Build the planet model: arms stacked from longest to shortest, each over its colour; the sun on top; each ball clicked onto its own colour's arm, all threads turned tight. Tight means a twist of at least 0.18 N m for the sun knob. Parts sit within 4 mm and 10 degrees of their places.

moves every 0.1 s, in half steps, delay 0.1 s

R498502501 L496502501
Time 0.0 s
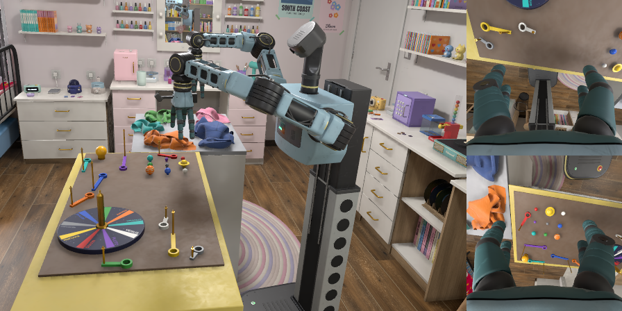C521 R460606711500600500533500405112t519434631i519566631m481566631r481434631e530557736 L459612596500600500467500594112t519566631i519434631m481434631r481566631e522571557

R498496501 L496496501
R498484501e502480499 L498484501e501480494
R496470501e502466500 L497470503e501466494
R498464501e502458500 L497464503e501458494
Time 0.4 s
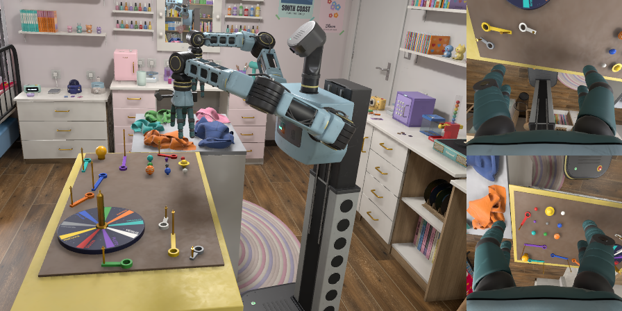C521 R460603710500600500533500405112t519434631i519566631m481566631r481434631e531555736 L459610596500600500467500594112t519566631i519434631m481434631r481566631e522569557

R498474501e502466500 L496472501e501468494
L496486501
hold
hold
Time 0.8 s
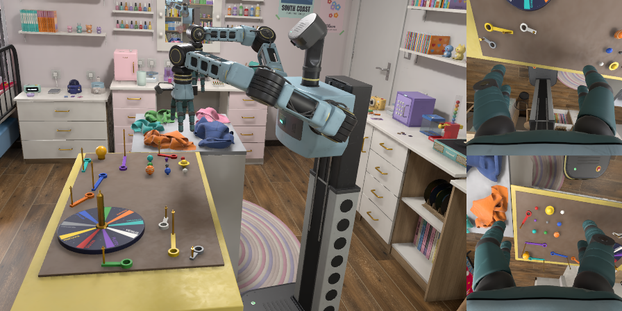C521 R460600711500600500532500405112t519434631i519566631m481566631r481434631e530551737 L459606596500600500467500594112t519566631i519434631m481434631r481566631e522565557

hold
B501499496
B503498488
B505497479
B507495470
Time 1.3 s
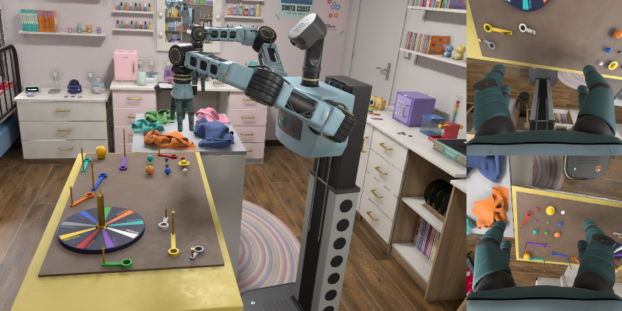C521 R461599713500600500530500405112t519434631i519566631m481566631r481434631e532551739 L458606599500600500469500595112t519566631i519434631m481434631r481566631e518565560

B509493461
B510492453
B512491445
B513490439
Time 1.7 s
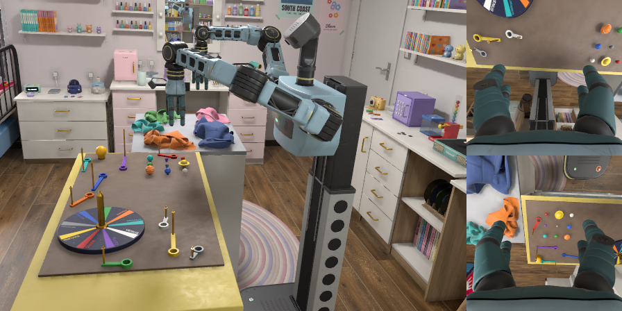C521 R466600730500600500518500402112t519434631i519566631m481566631r481434631e542551746 L449606617500600500481500598112t519566631i519434631m481434631r481566631e503565571

B515489433
B516488428
B517486423
B517485420
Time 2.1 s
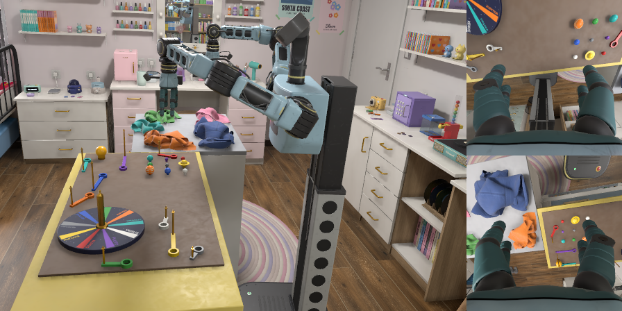C521 R480599753500600500498500400112t519434631i519566631m481566631r481434631e558551755 L440606646500600500502500600112t519566631i519434631m481434631r481566631e483565592

B517485418
B518485417
B518485417
B517486419
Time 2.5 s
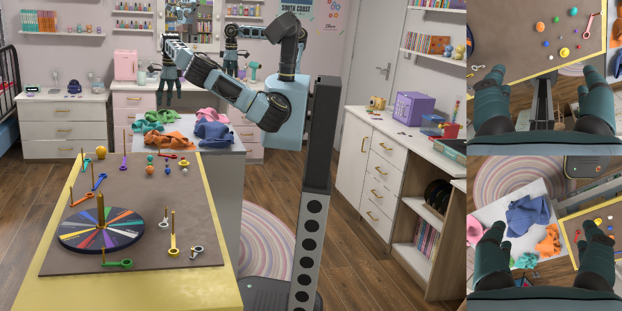C521 R504600778500600500473500404112t519434631i519566631m481566631r481434631e579551760 L438606684500600500526500596112t519566631i519434631m481434631r481566631e467565621

B517486421
B517487425
R499502504 B516487429
B514488434
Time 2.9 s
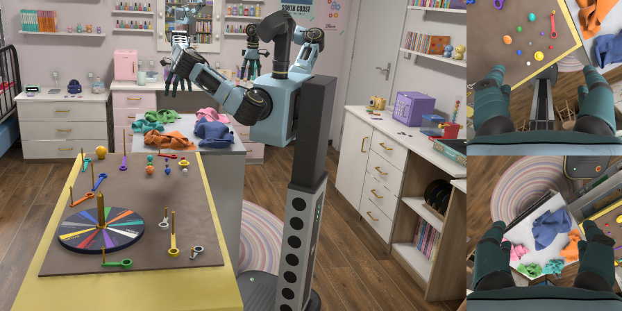C521 R530600795500600500452500412112t519434631i519566631m481566631r481434631e599551761 L445606719500600500548500588112t519566631i519434631m481434631r481566631e458565650

B513489440
B512491447
B510492454
B508493462
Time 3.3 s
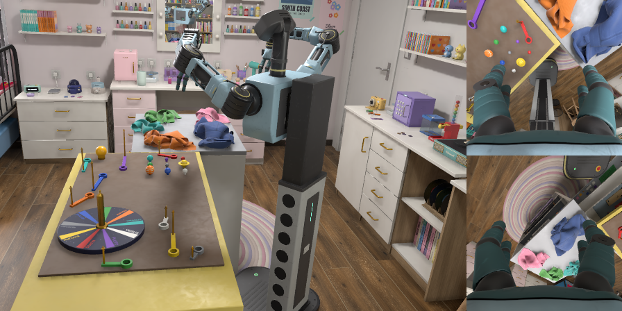C521 R553600804499600500438500422112t519434631i519566631m481566631r481434631e612550758 L456605743499600500562500578112t519566631i519434631m481434631r481566631e455565672

B506495472
B505497481
B502499491
hold
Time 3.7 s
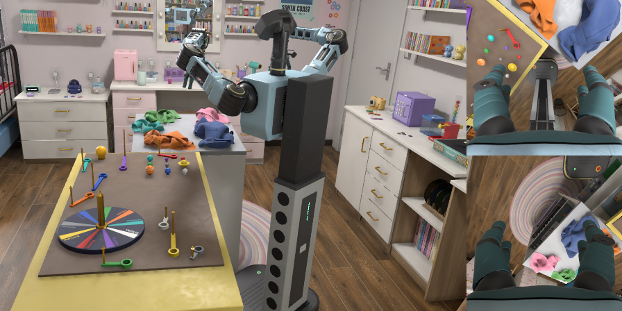C521 R562600807500600500432500427112t519434631i519566631m481566631r481434631e617550757 L461606754500600500568500573112t519566631i519434631m481434631r481566631e455565680

hold
hold
hold
hold
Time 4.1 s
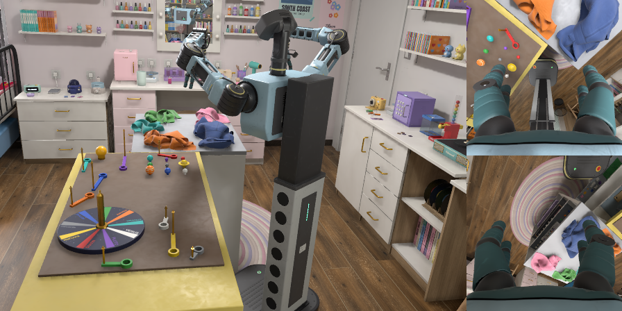C521 R562600807500600500432500427112t519434631i519566631m481566631r481434631e617550757 L461606754500600500568500573112t519566631i519434631m481434631r481566631e456565680

hold
hold
hold
hold
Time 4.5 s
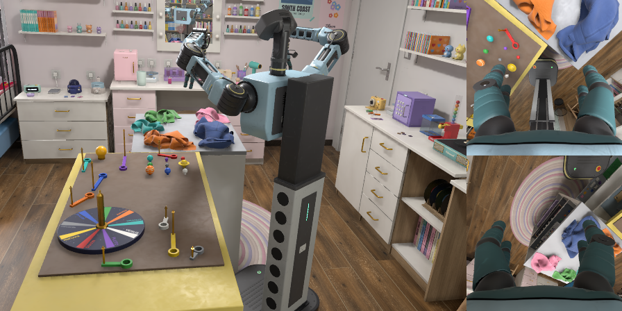C521 R562600807500600500432500427112t519434631i519566631m481566631r481434631e617550757 L461606754500600500568500573112t519566631i519434631m481434631r481566631e456565680

hold
L491508496500502500500t500498501i500502501m500502501r500498501
L482514489500504500500t500493502i500510503m500510503r500490503
L471524478500506500500t500496501i500507502m500507502r500493502
L462532472500508500500t500487503i500521504m500521504r500478504
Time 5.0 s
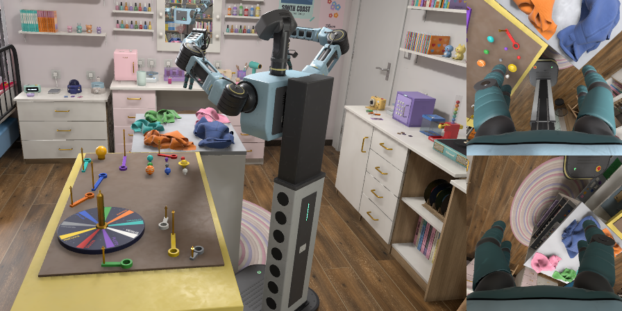C521 R562600807500600500432500427112t519434631i519566631m481566631r481434631e617550757 L460607752500600500569500572107t519562632i519439633m481439633r481562633e453566678

L455538466500508500500t500499499i500500498m500500498r500500498
L452540463500510500500t500494501i500509501m500509501r500491501
L452542461498510500500t500503497i500493496m500493496r500507496
L453542459498510500500t500500498i500498497m500498497r500503497
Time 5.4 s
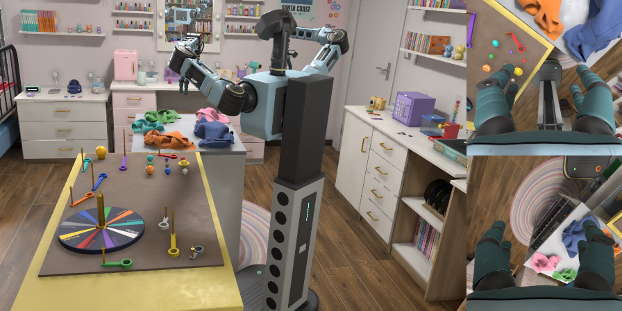C521 R562600807500600500432500427112t519434631i519566631m481566631r481434631e617550757 L452613746499600501573500568092t519556633i519447634m481447634r481552634e446568671

L452542461500510500500t500500498r500503497
L452542461500512498500t500497499i500502499m500502499r500498499
L452542461500512498500t500495500i500503500m500503500r500496500
L452542461498512500500t500491502i500515502m500515502r500485502
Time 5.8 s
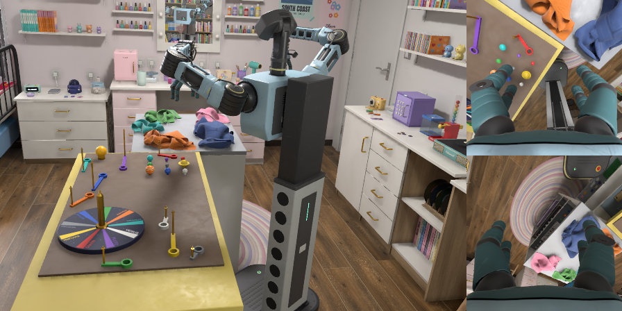C521 R562600807500600500432500427112t519434631i519566631m481566631r481434631e617550757 L444620739500600501577500563093t519555631i519446631m481446631r481554631e440572663

L452542461498510500500t500495500i500505500m500505500r500496500
L452542461500510500500t500490501i500515501m500515501r500485501
L452542461500510500500t500499499i500500499m500500499r500500499
L452542461500510500500t500493499i500512499m500512499r500488499
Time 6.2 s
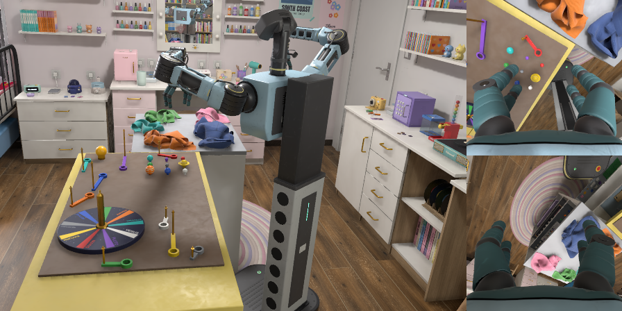C521 R562600807500600500432500427112t519434631i519566631m481566631r481434631e617550757 L437627732500600501581500558072t519545632i519457632m481457632r481543632e436575656

L452542461498510500500t500482498i500527495m500527495r500473495
L452542461500510500500t500496499i500505499m500505499r500495499e485510453
L452542461500510500500t500502500i500493500m500493500r500507500
L452542461500510500500t500504500i500489501m500489501r500511501
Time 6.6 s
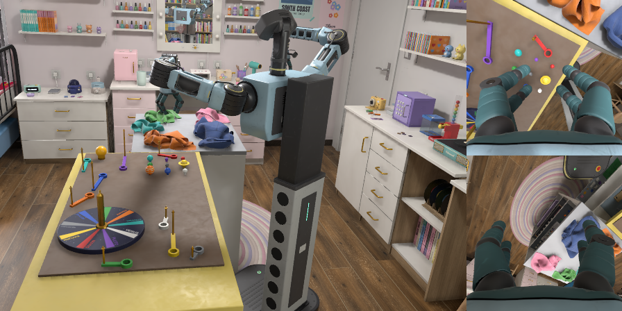C521 R562600807500600500432500427112t519434631i519566631m481566631r481434631e617550757 L429634725500600500585500553049t519536631i519471630m481471630r481529630e433578649

L452542461498512500500t500501500i500494500m500494500r500506500
L452544463500512500500i500501500m500501500r500499500
L452544463500512500500t500495500i500509499m500509499r500491499
L452542461500510500500i500504500m500504500r500496500
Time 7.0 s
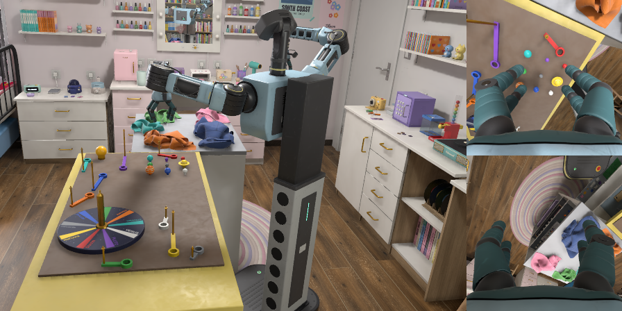C521 R562600807500600500432500427112t519434631i519566631m481566631r481434631e617550757 L420641718500600500588500547060t519539631i519463631m481463631r481537631e431582643

L453542459500510502500t500491500i500511499m500511499r500489499
L454542461500510502500t500482497i500525494m500525494r500475494
L454542461500510500500t500496500i500506500m500506500r500494500
L452542461500510500500t500490498i500513497m500513497r500487497
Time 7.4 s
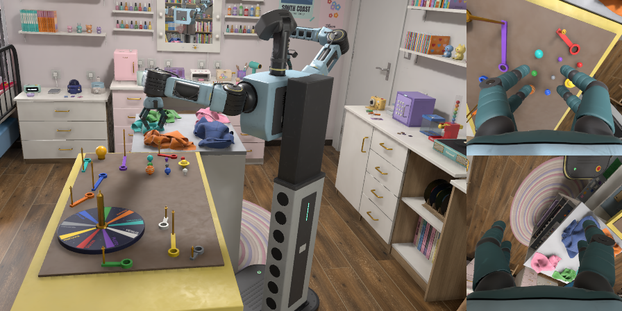C521 R562600807500600500432500427112t519434631i519566631m481566631r481434631e617550757 L413648711500600500591500541028t519524630i519480629m481480629r481520629e430585638

L452542463500510500500t500504502i500490503m500490503r500510503
L452544461500510500500t500501501i500494502m500494502r500506502
L452544461500512500500
L451544458500512502500i500500501m500500501r500500501e499510473
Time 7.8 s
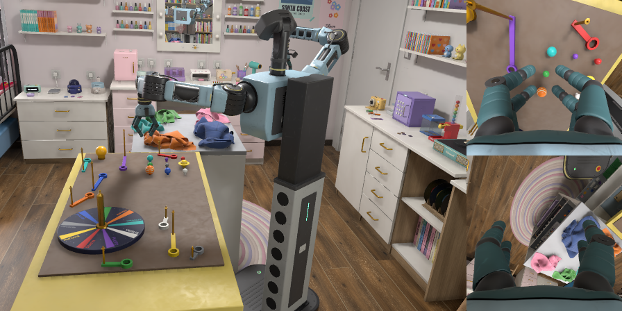C521 R562600807500600500432500427112t519434631i519566631m481566631r481434631e617550757 L405655704500600501594499535033t519525631i519476631m481476631r481524631e430589634

L446550455498514501500t500495499i500508498m500508498r500492498e500510475
L437556449500514502500t500497500i500502500m500502500r500498500
L429568440500516500500t500493499i500509498m500509498r500491498
L425574437500516500500t500500501i500498501m500498501r500502501
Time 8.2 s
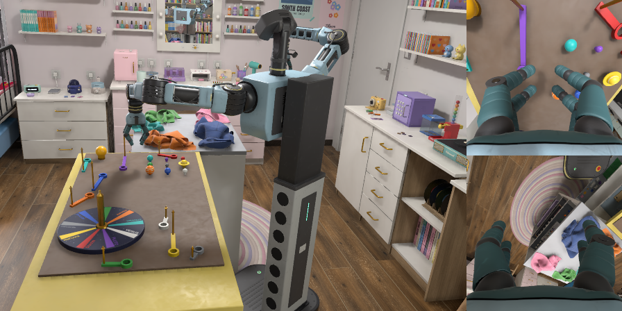C521 R562600807500600500432500427112t519434631i519566631m481566631r481434631e617550757 L395664695500600500596500527026t519522630i519480630m481480630r481520630e429592631

L437568447500514500500i500497501m500497501
L456552462500510502500
L474532481
L487518493
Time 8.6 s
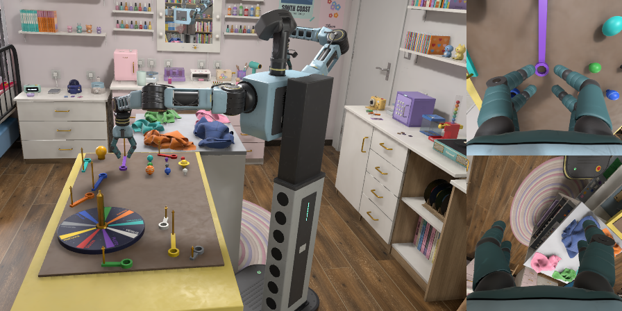C521 R562600807500600500432500427112t519434631i519566631m481566631r481434631e617550757 L385674686500600500598500519028t519522631i519478631m481478631r481521631e430597631

Lr500501500
L496506501
hold
hold
hold
